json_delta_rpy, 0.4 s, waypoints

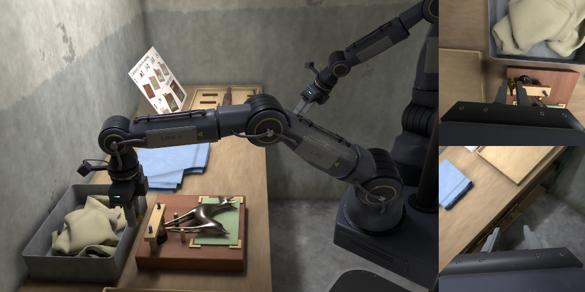R 452 -107 156, 52 10 -85, -5 -99 -14, 50. L 449 653 152, 0 0 -100, 59 -81 0, 18. Base. Camera -190 1022 731, 60 -64 -49, -75 -67 -5

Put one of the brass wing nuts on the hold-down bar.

{"right": {"position": {"x": -0.1, "y": -0.5, "z": 0.0}, "rotation": {"roll": -0.1, "pitch": -0.2, "yaw": 0.3}}, "left": {"position": {"x": -8.3, "y": -6.8, "z": -1.6}, "rotation": {"roll": 0.2, "pitch": -0.2, "yaw": -0.7}, "grip": 0.00}, "base": {"forward": -0.1, "left": 0.1, "turn_left": 0.0}}
